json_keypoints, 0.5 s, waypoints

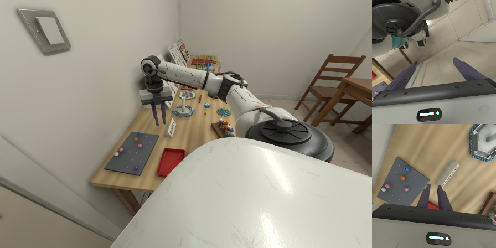R 467 -436 97, -1 1 -100, -66 -75 0, 23. L 195 285 290, 0 0 -100, 0 100 0, 128. Base. Head -60 39. Camera 113 -74 487, 39 -67 -63, -87 -50 0
{"right": {"points": [468.2, -436.8, 217.1, 481.5, -419.8, 97.1, 452.9, -452.5, 97.2]}, "left": {"points": [194.6, 284.7, 410.0, 194.8, 358.7, 290.1, 194.8, 210.7, 290.0]}, "base": [0.0, 0.0, 0.000], "head": [-1.045, 0.688]}

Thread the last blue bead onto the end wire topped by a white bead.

{"right": {"points": [568.9, -375.8, 182.1, 583.2, -359.1, 62.1, 554.6, -391.8, 62.0]}, "left": {"points": [194.6, 284.9, 409.9, 194.6, 358.9, 289.8, 194.6, 210.9, 289.9]}, "base": [0.0, -0.1, 0.000]}
